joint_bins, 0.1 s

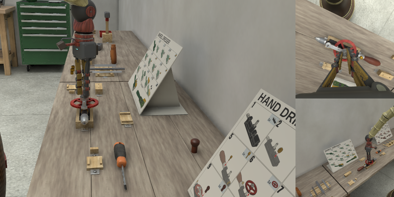R joints -15 7 36 101 1 36 9, 498 131 889, -2 1 -100, -9 100 1, 15. Torso joints 196. Base. Camera 133 -909 1255, 49 80 -34, 86 -51 4

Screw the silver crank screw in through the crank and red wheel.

128 127 129 128 127 127 83 29 128 128 128 128
